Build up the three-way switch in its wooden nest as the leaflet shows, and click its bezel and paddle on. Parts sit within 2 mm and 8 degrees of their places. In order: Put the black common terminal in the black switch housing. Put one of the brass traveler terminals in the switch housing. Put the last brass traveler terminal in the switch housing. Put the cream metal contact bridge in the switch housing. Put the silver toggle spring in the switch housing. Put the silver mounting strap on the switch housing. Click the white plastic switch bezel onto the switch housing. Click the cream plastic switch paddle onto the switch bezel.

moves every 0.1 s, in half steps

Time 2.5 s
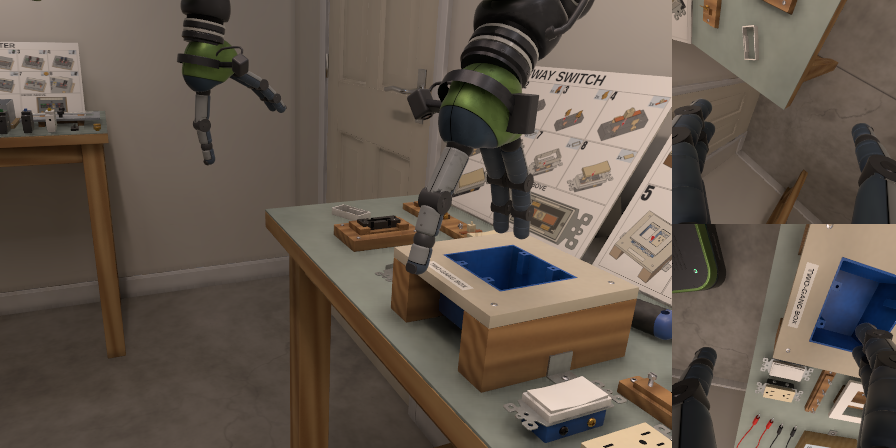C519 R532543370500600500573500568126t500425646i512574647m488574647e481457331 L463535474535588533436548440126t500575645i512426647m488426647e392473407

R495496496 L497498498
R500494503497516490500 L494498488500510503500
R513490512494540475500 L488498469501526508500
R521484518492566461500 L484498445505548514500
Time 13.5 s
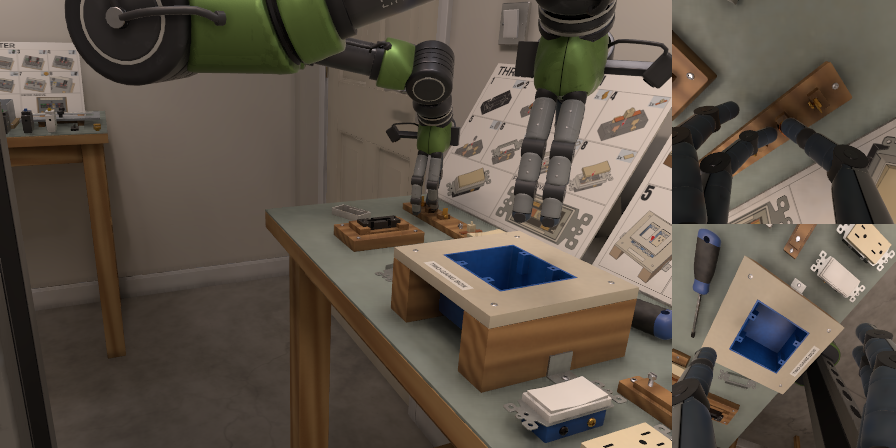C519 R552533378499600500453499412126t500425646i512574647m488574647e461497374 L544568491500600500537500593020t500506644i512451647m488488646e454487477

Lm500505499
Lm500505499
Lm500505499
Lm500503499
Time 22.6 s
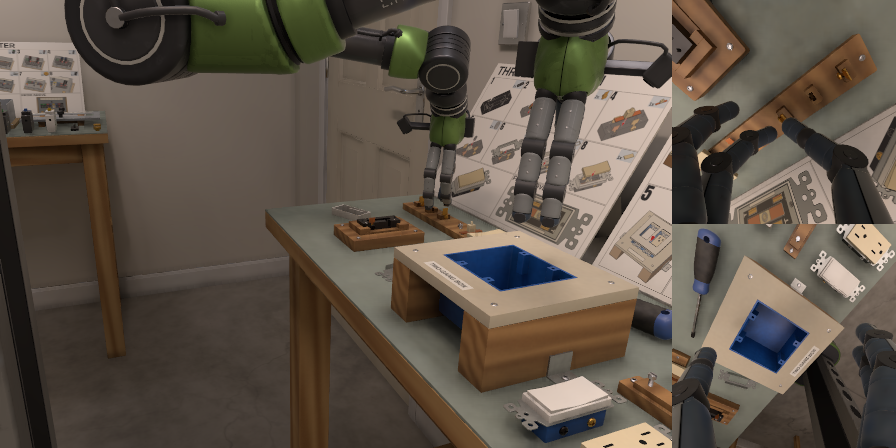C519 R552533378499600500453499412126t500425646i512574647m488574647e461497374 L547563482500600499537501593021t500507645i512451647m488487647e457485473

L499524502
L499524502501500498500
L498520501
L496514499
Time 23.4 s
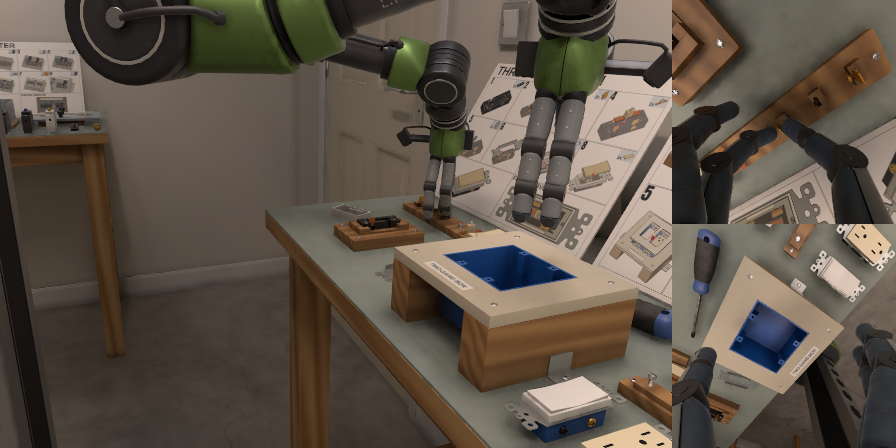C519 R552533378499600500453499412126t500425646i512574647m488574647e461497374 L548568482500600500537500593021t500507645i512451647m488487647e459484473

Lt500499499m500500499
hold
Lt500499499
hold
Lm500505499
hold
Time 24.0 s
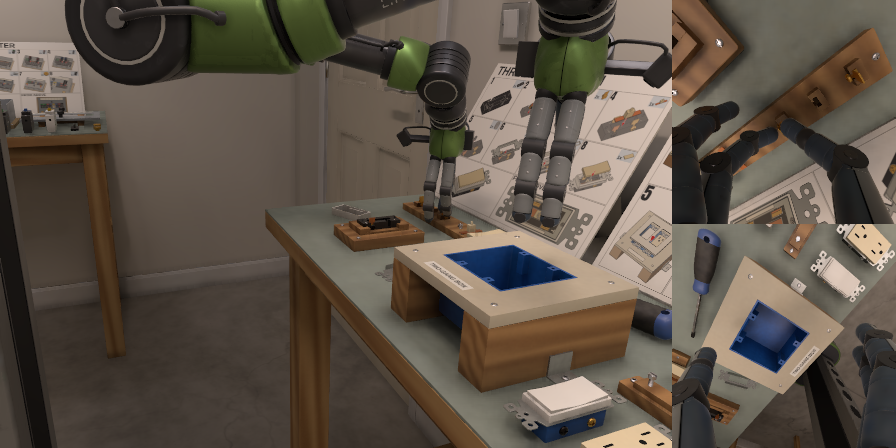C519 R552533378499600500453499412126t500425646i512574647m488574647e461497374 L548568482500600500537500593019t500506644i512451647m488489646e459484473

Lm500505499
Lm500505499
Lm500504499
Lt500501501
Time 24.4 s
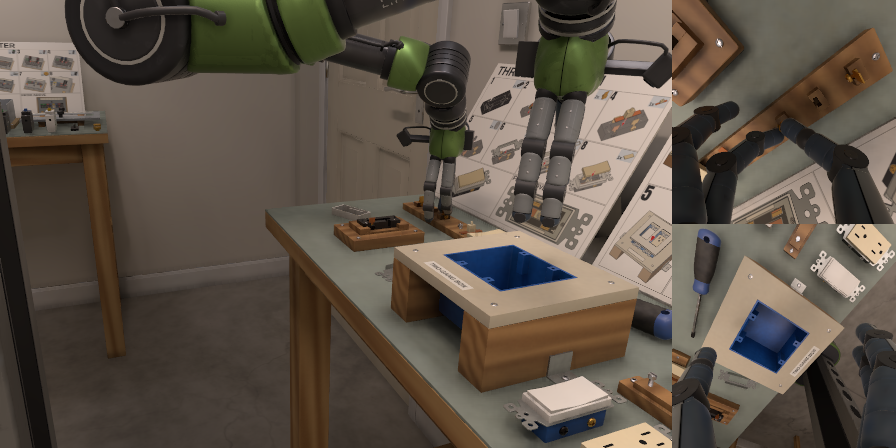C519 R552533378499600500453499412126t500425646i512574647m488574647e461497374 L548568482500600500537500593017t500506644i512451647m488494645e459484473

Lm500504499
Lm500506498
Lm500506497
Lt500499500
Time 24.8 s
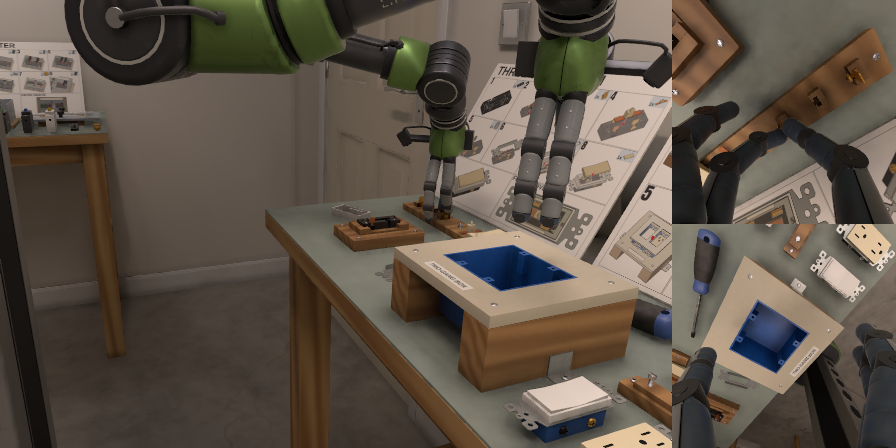C519 R552533378499600500453499412126t500425646i512574647m488574647e461497374 L548568482500600500537500593016t500507645i512451647m488497644e459484473

Lt500498499
Lm500502499
Lt500497498m500501499
Lt500497498m500499500
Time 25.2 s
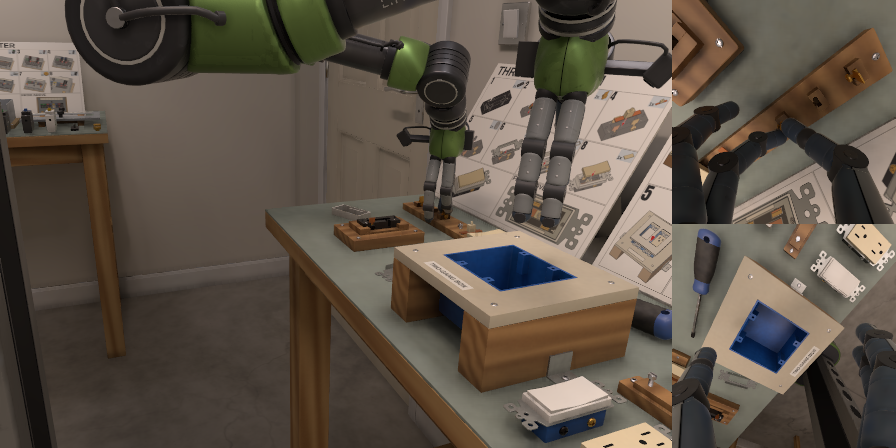C519 R552533378499600500453499412126t500425646i512574647m488574647e461497374 L548568482500600500537500593016t500506644i512451647m488496644e459484473

hold
hold
L498492501
L498486501
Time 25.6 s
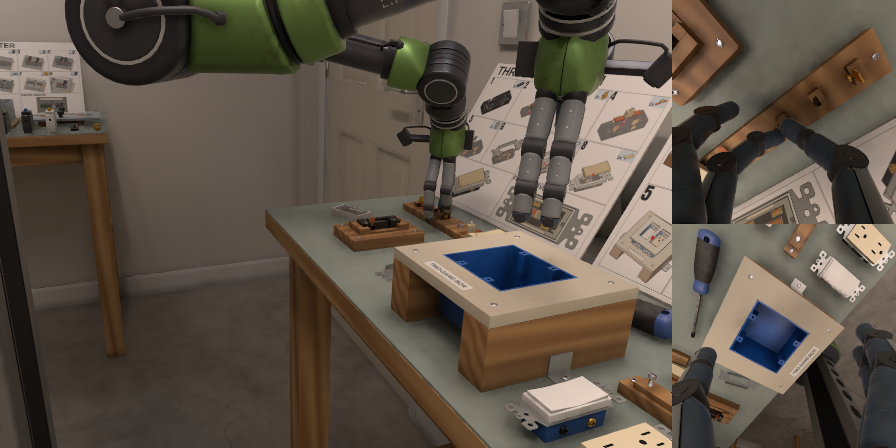C519 R552533378499600500453499412126t500425646i512574647m488574647e461497374 L548568482500600500537500593016t500505643i512451647m488495644e459484473

L498480501
L494476498
L486464492502498499500
L472452480506498500500
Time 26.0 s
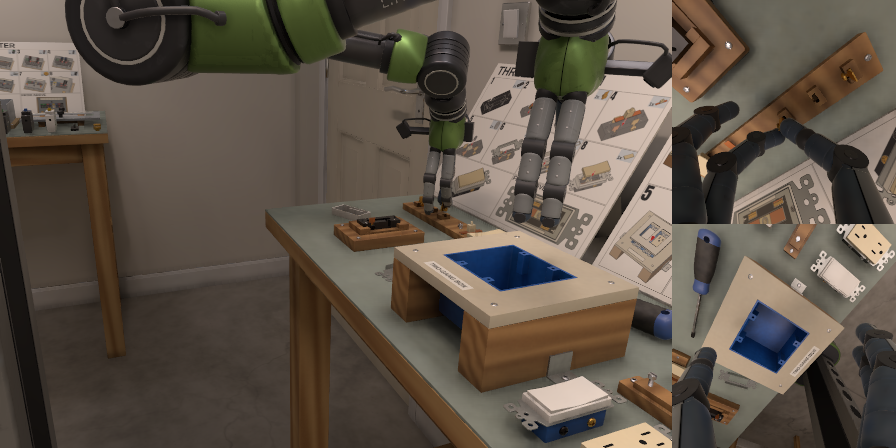C519 R552533378499600500453499412126t500425646i512574647m488574647e461497374 L547564481501600500537499593016t500505643i512451647m488495644e457485473

L445450458
L418458438506502500500
L395474421502506499500
L384488416501508496500
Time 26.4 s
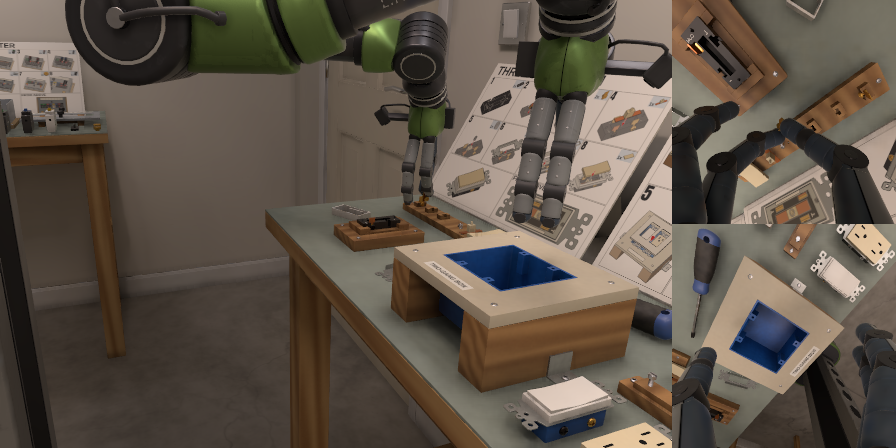C519 R552533378499600500453499412126t500425646i512574647m488574647e461497374 L535558472502600503538496592016t500505643i512451647m488495644e446490471

L392502424497510495500
L409514439497512495500
L440522461
L469526479
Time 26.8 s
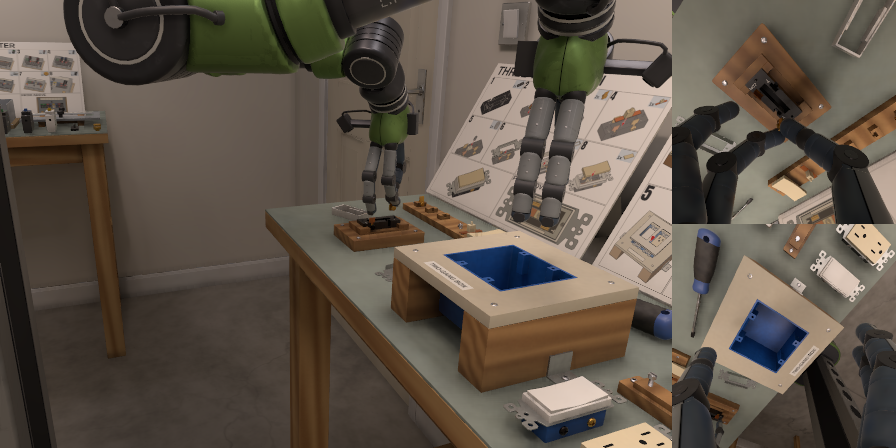C519 R552533378499600500453499412126t500425646i512574647m488574647e461497374 L522560463504600502543496590016t500505643i512451647m488495644e431495471

L486520492
L494512498
hold
L498500501498500499500
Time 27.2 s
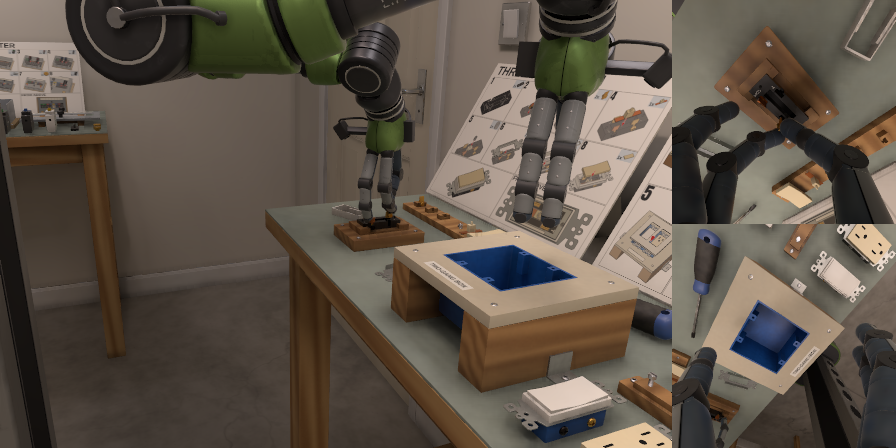C519 R552533378499600500453499412126t500425646i512574647m488574647e461497374 L521562462504600502543496590016t500505643i512451647m488495644e430495471

hold
hold
L498500501
L498504499500498500500
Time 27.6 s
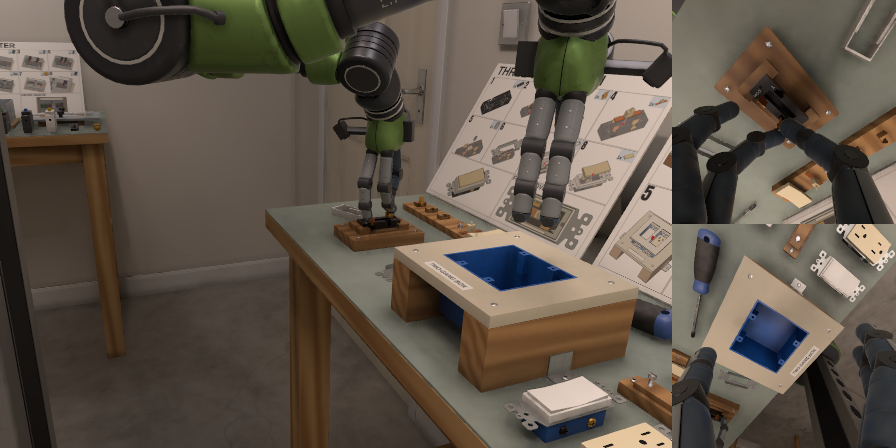C519 R552533378499600500453499412126t500425646i512574647m488574647e461497374 L521562462504600501543497590016t500505643i512451647m488495644e430495471

L498506499
L498506499
L498504501
L498504501
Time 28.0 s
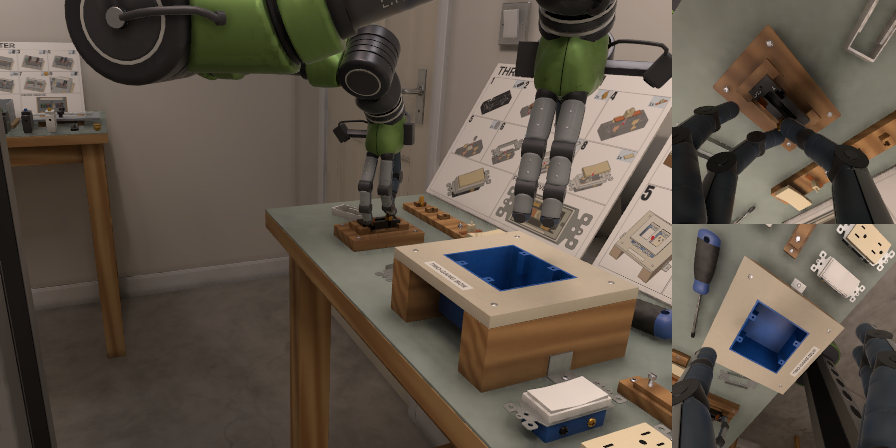C519 R552533378499600500453499412126t500425646i512574647m488574647e461497374 L521563462504600502542497591016t500505643i512451647m488495644e430495471

R498498501 L498504501
hold
hold
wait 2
L498502501
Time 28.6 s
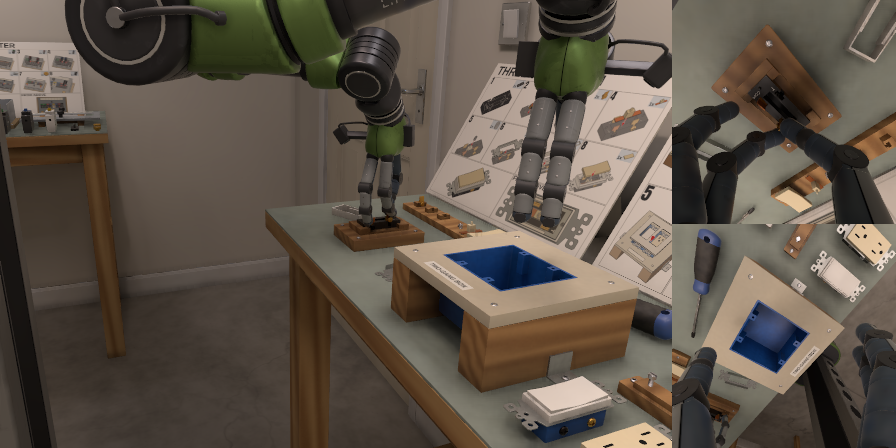C519 R552533378499600500453499412126t500425646i512574647m488574647e461497374 L521564462504600502542497591016t500505643i512451647m488495644e430495471

L498504501
L498506501
L498506501
hold
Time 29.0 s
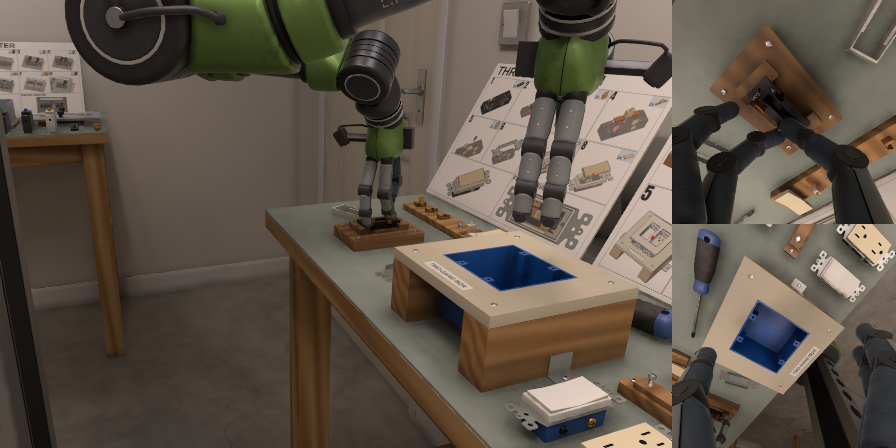C519 R552533378499600500453499412126t500425646i512574647m488574647e461497374 L521565462504600502542497591016t500505643i512451647m488495644e430495471

hold
hold
Lt500501502m500496501
Lt500502502m500496500
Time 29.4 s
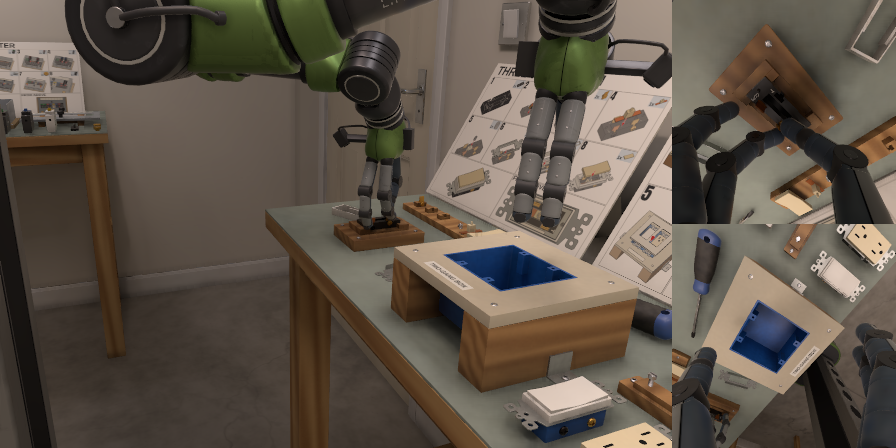C519 R552533378499600500453499412126t500425646i512574647m488574647e461497374 L521565462504600502542497591017t500506644i512451647m488493645e430495471

Lt500503502
Lt500501500m500496500
Lm500496502
Lt500499499
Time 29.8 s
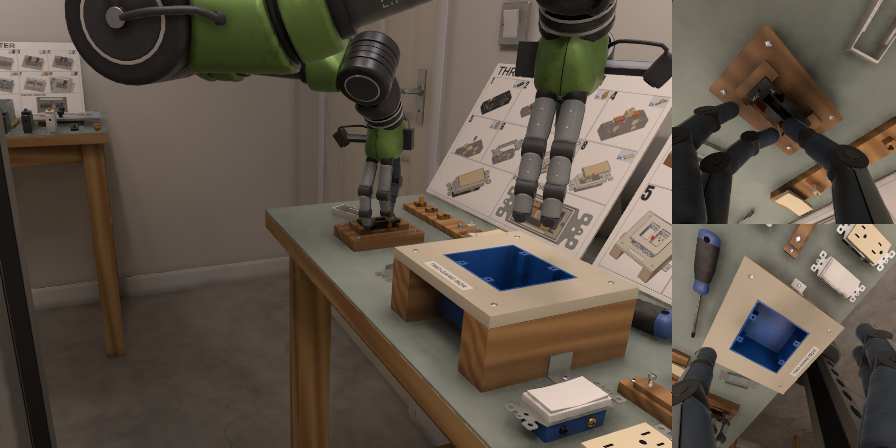C519 R552533378499600500453499412126t500425646i512574647m488574647e461497374 L521565462504600502542497591021t500507645i512451647m488488646e430495471

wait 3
L498496501
L498492501
L498484501
L499476504
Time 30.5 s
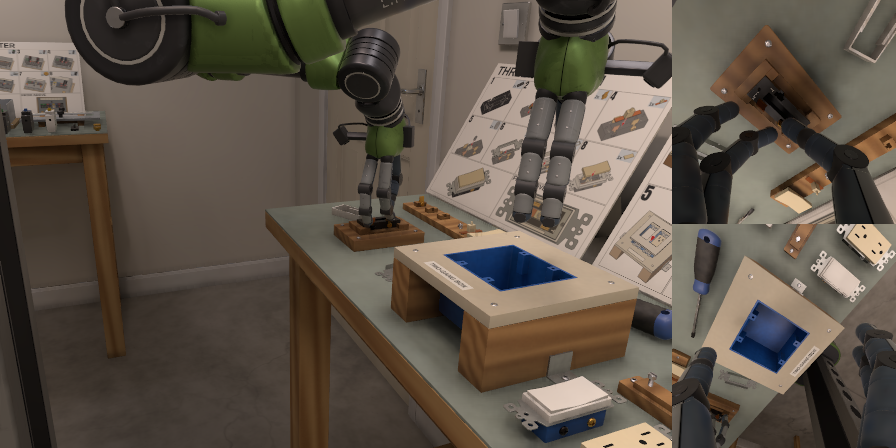C519 R552533378499600500453499412126t500425646i512574647m488574647e461497374 L521564462504600501542497591020t500506644i512451647m488487646e430495471

L505470518499498502500
L516466538501496504500
L531470567501492504500
L544478595500490506500
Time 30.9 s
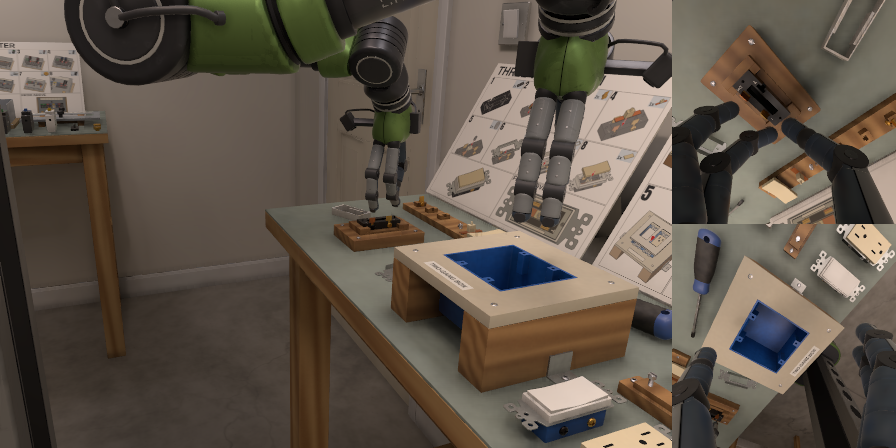C519 R552533378499600500453499412126t500425646i512574647m488574647e461497374 L524559468502600502540497592020t500506644i512451647m488487646e432495472

L554486619500490506500
L561492631501492504500
L560500635499494502500
L556508628
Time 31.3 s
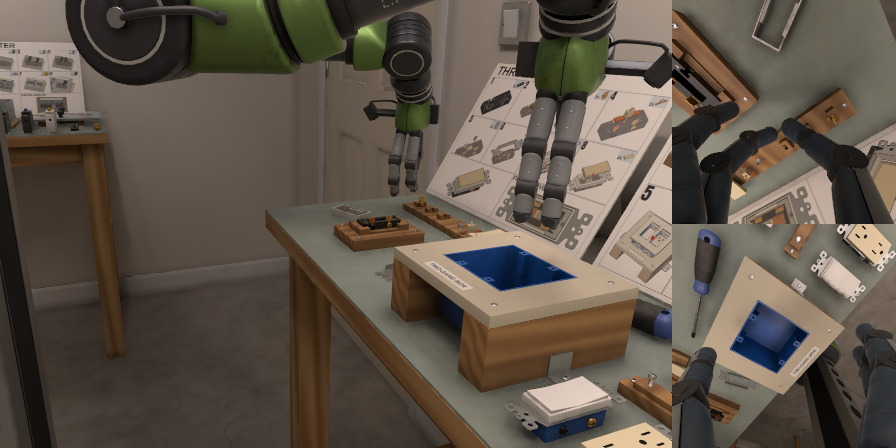C519 R552533378499600500453499412126t500425646i512574647m488574647e461497374 L534558488499600501536499593020t500506644i512451647m488487646e441492475

L545520606499500498500
L532528579499502498500
L518524549499502498500
L508514525
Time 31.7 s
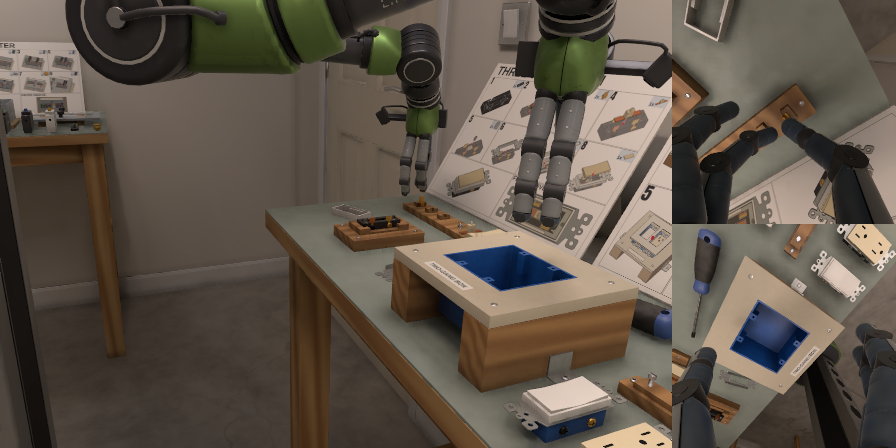C519 R552533378499600500453499412126t500425646i512574647m488574647e461497374 L540562500500600500537500593020t500506644i512451647m488487646e448490479

hold
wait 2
L498500501
hold
L498510501
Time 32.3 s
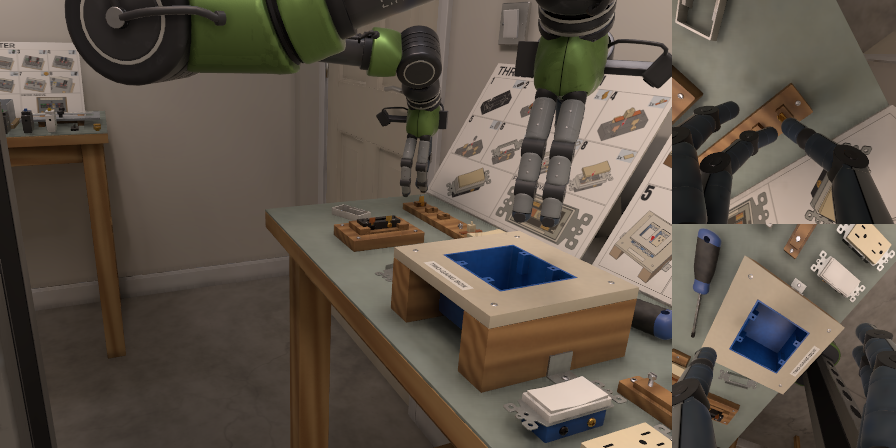C519 R552533378499600500453499412126t500425646i512574647m488574647e461497374 L540563501500600500537500593020t500506644i512451647m488487646e448489480

L498518501
L498524501
L498524501
L498520499
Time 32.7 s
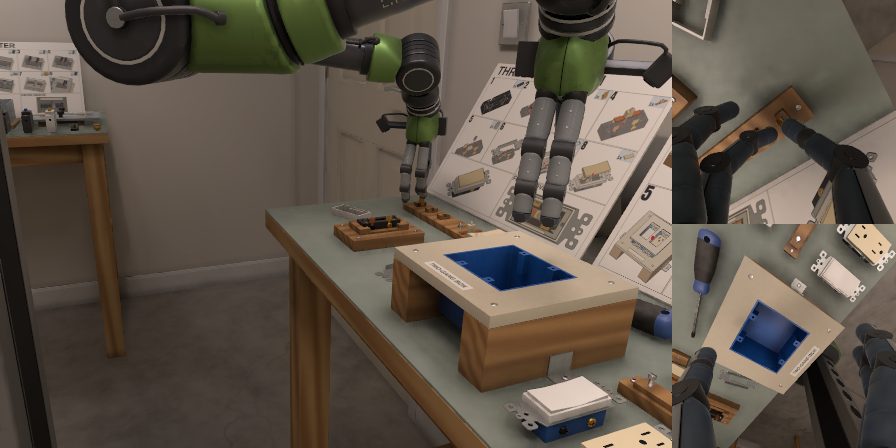C519 R552533378499600500453499412126t500425646i512574647m488574647e461497374 L540566501500600500537500593020t500506644i512451647m488487646e449489480

L498514499
L499508498
L498504499
hold
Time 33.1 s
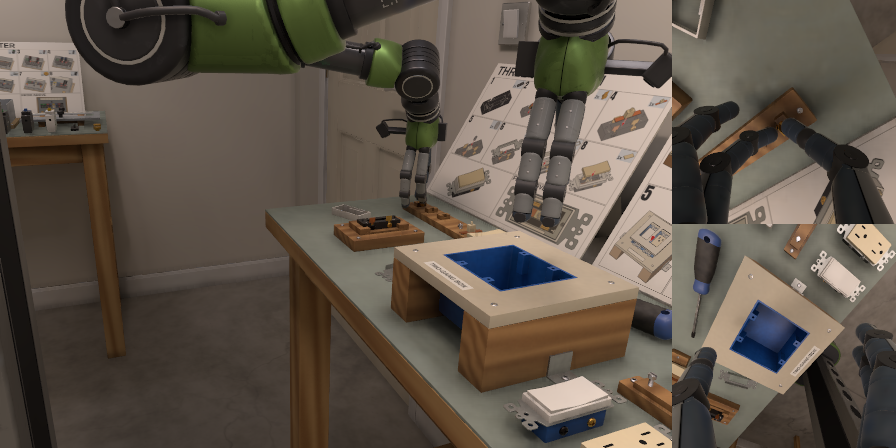C519 R552533378499600500453499412126t500425646i512574647m488574647e461497374 L540568501500600500537500593020t500506644i512451647m488487646e450489480

L498500499
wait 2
Lm500505499
hold
Lm500505499
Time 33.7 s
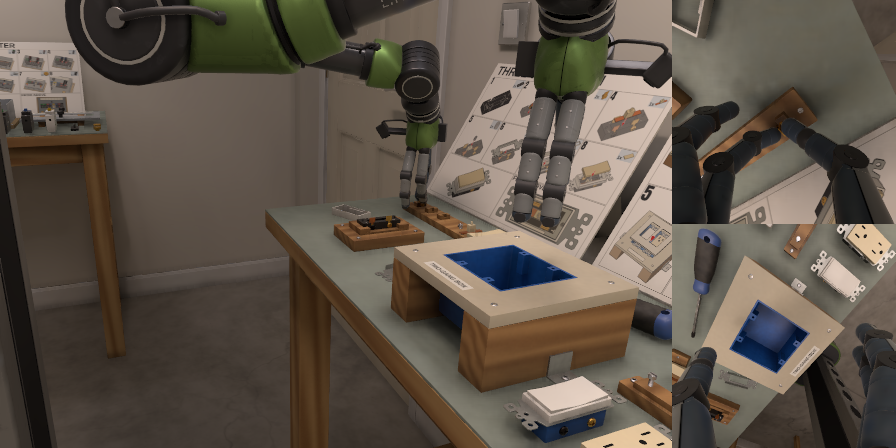C519 R552533378499600500453499412126t500425646i512574647m488574647e461497374 L540568500500600500537500593018t500506644i512451647m488491645e450489480

Lm500505499
Lm500504499
Lm500504499
Lm500506498
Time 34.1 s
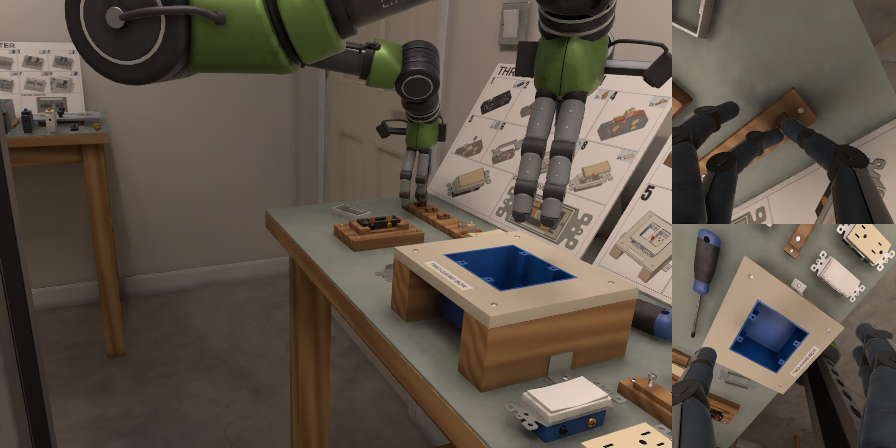C519 R552533378499600500453499412126t500425646i512574647m488574647e461497374 L540568500500600500537500593018t500506644i512451647m488493645e450489480

Lm500506497
Lt500499500m500506497
Lm500506497
Lt500498499
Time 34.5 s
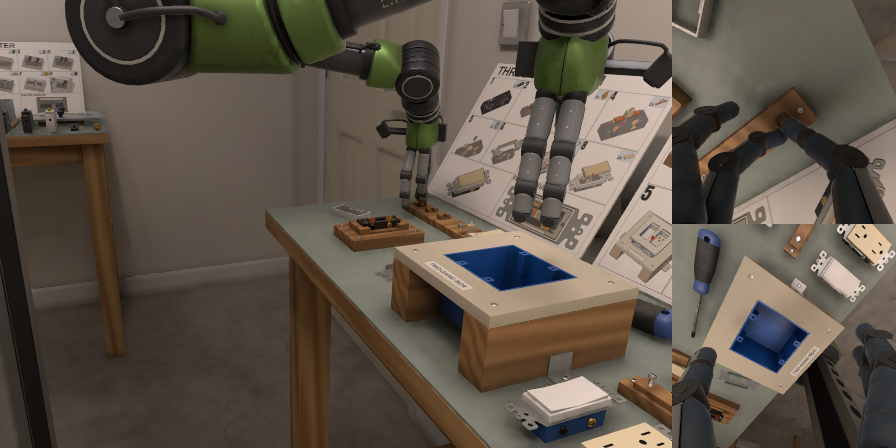C519 R552533378499600500453499412126t500425646i512574647m488574647e461497374 L540568500500600500537500593016t500506645i512451647m488496644e450489480

Lm500504498
Lm500503499
Lt500498498
Lm500502500
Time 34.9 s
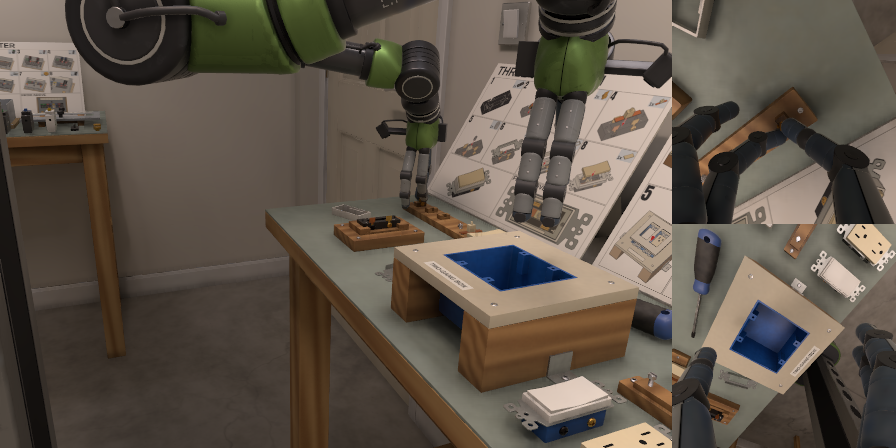C519 R552533378499600500453499412126t500425646i512574647m488574647e461497374 L540568500500600500537500593016t500506644i512451647m488496644e450489480

L498492501
L498486501
L498480501
L498478501498498499500
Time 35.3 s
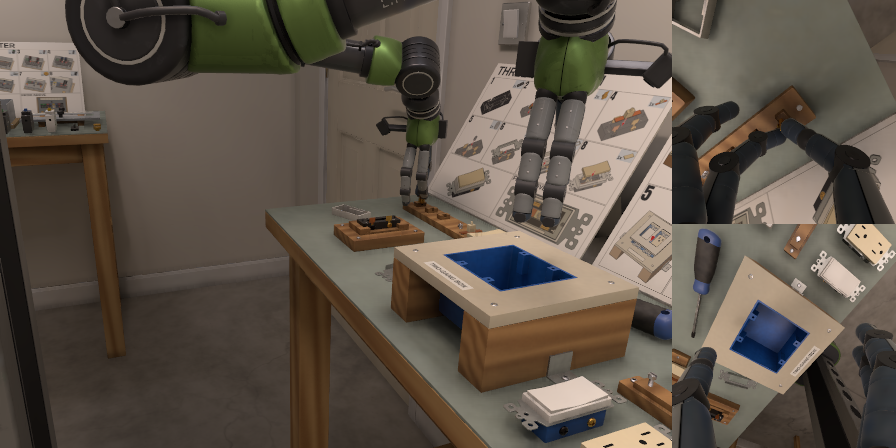C519 R552533378499600500453499412126t500425646i512574647m488574647e461497374 L540566500500600500537500593016t500506643i512451647m488496645e449489480

L496476501494486498500
L493474502491470495500
L492470500486452490500
L491468495481438486500
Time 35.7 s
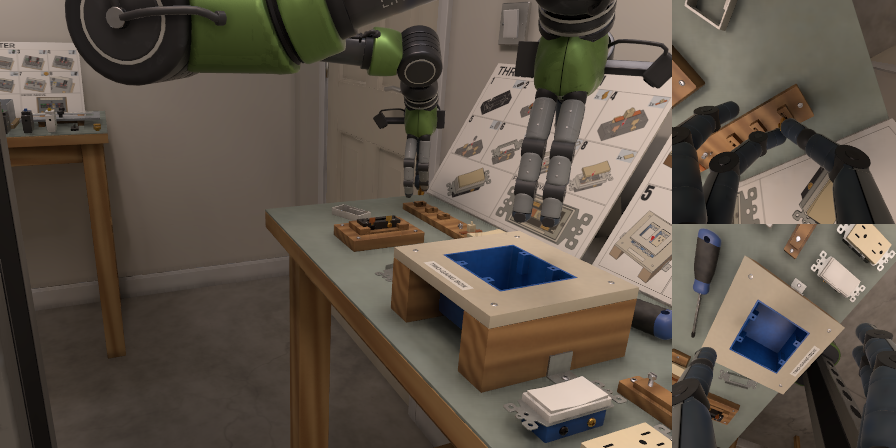C519 R552533378499600500453499412126t500425646i512574647m488574647e461497374 L539562500504600495521504598016t500506643i512451647m488496645e449489480

L491466489474424482500
L490466483470414479500
L486466475467404478500
L482470468464396480500
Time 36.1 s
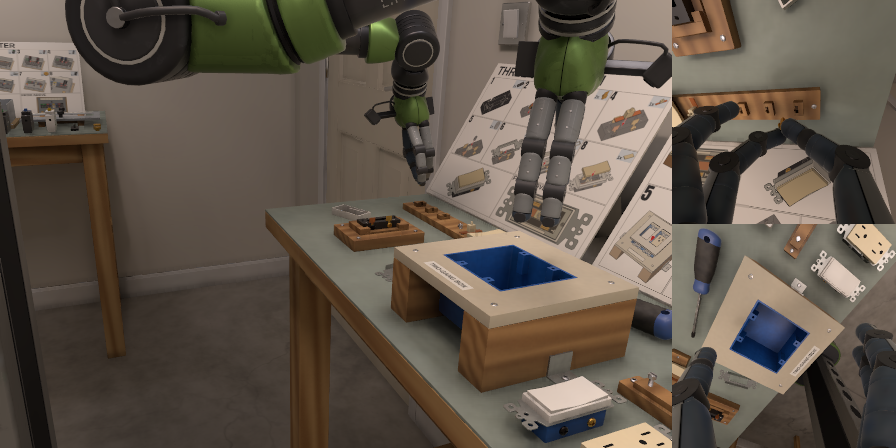C519 R552533378499600500453499412126t500425646i512574647m488574647e461497374 L539557497520597485477520595016t500506643i512451647m488496645e446490481

L476474460463390483500
L470480452462388487500
L467486447461386491500
L462492444461386497500
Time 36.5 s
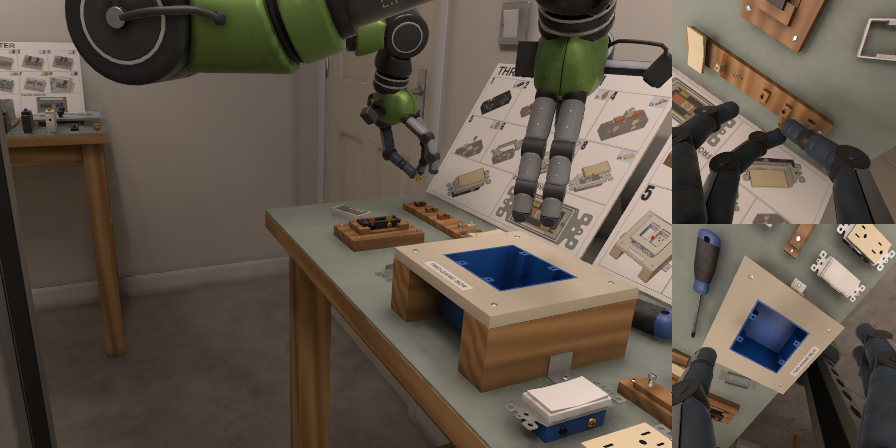C519 R552533378499600500453499412126t500425646i512574647m488574647e461497374 L535554490537591483431540560016t500506643i512451647m488496645e441492480

L460494441462386502500
L459496439465388507500
L461498439468390512500
L461500439470394517500
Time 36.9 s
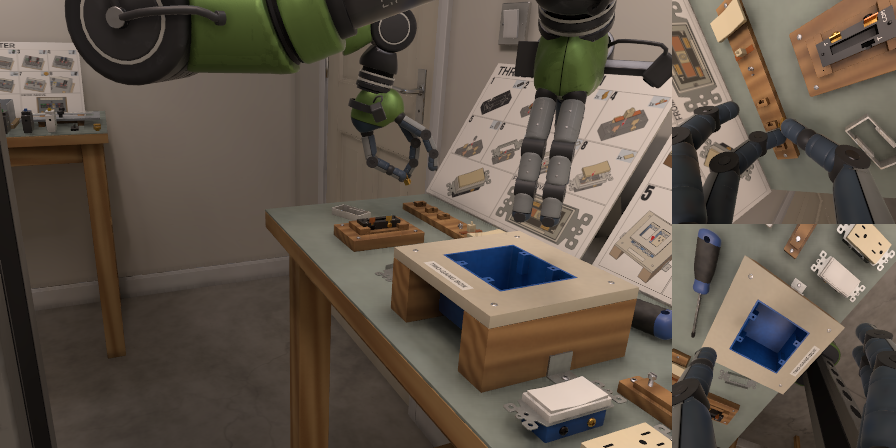C519 R552533378499600500453499412126t500425646i512574647m488574647e461497374 L529554480543590491410543503016t500506643i512451647m488496645e435494479

L465502440471398521500
L464504442474402526500
L464504444477408531500
L463504446480414536500
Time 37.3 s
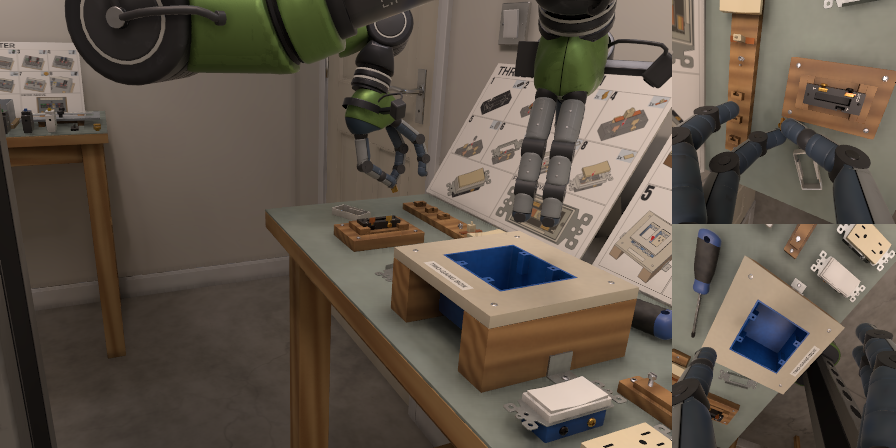C519 R552533378499600500453499412126t500425646i512574647m488574647e461497374 L524555472533595499417528452016t500506643i512451647m488496645e434495478

L463506452480422540500
L466510459484428541500
L468514466486436542500
L473516472491444539500
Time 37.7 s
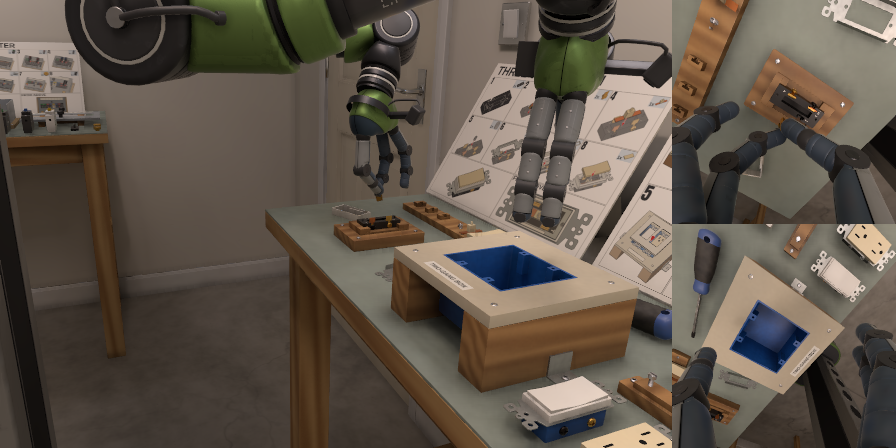C519 R552533378499600500453499412126t500425646i512574647m488574647e461497374 L518556465511599500438507422016t500506643i512451647m488496645e436494478

L483518481493452533500
L489522489494460528500
L495524495497474518500
L497524497
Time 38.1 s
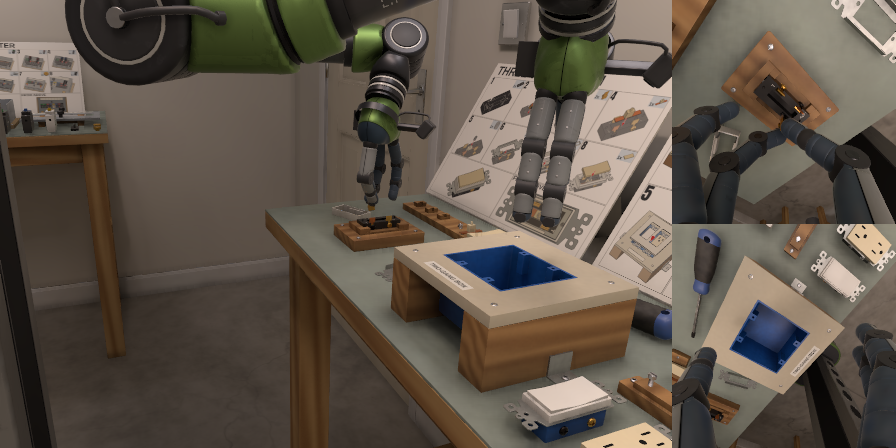C519 R552533378499600500453499412126t500425646i512574647m488574647e461497374 L517560463497600499455497411016t500506643i512451647m488496645e440493478

L498518499499494504500
hold
hold
L498500501
hold
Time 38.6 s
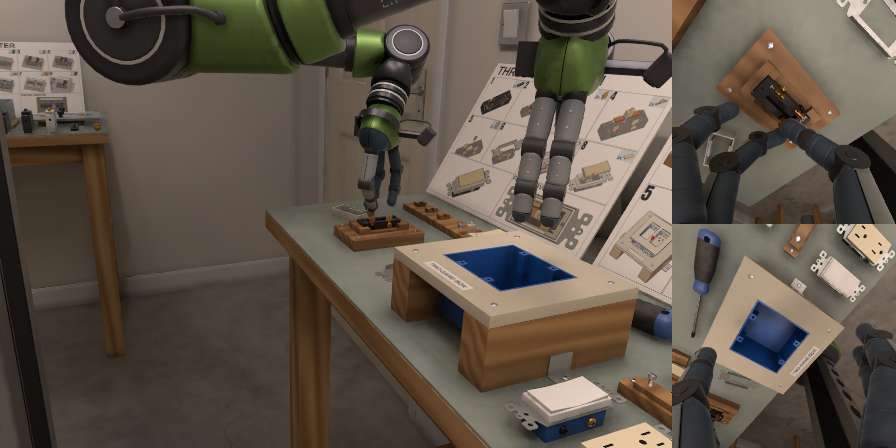C519 R552533378499600500453499412126t500425646i512574647m488574647e461497374 L517562463496600498456497410016t500506643i512451647m488496645e441492478

hold
L498500501
L498502501
L498504501
L499504502
L499504502
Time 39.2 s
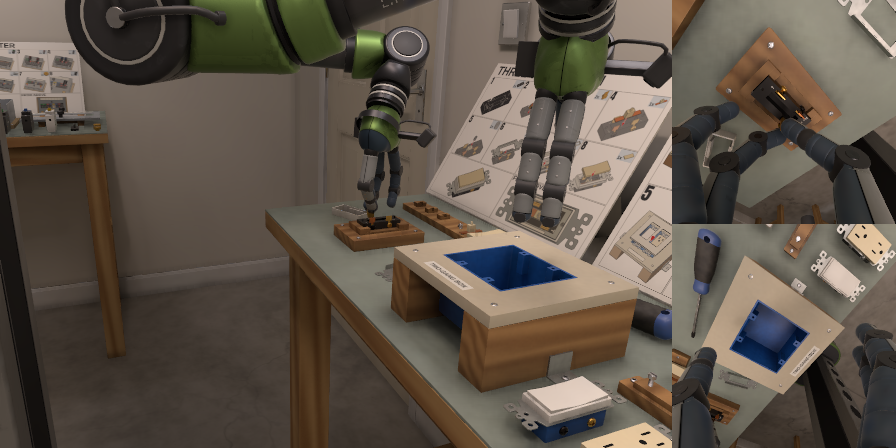C519 R552533378499600500453499412126t500425646i512574647m488574647e461497374 L517562463496600498456497410016t500506643i512451647m488496645e441492478

L499504502
L498504501
hold
L496502501500502500500
